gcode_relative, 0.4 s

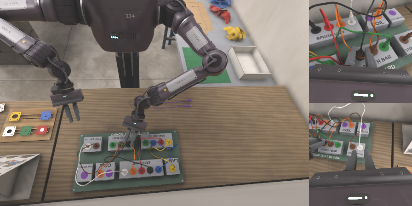R 462 -224 1065, 69 14 -71, 19 -98 0, 18. L 542 0 934, 72 -35 -59, -44 -90 0, 21. Base. Camera 769 37 1722, -49 12 -87, 9 99 9

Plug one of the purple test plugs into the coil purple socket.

T1 G91 G1 X0.1 Y0.0 Z0.0
T2 G91 G1 X-3.2 Y1.6 Z4.5 A0.0 B0.0 C0.0 S20.5
